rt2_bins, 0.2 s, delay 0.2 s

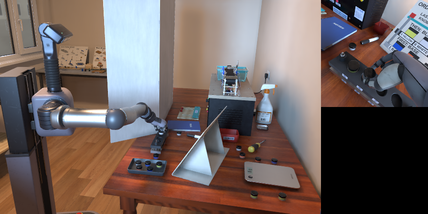R 572 101 70, 9 42 -91, 98 -21 0, 13, tips 13 22 104, 13 57 105, 6 38 53, -8 36 47. Base. Camera 419 -1288 676, 10 94 -32, 99 -10 1

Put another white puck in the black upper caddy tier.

0 128 127 124 128 128 128 255 128 128 128 128 128 128 128 128 128 128 128 128 128 128 128
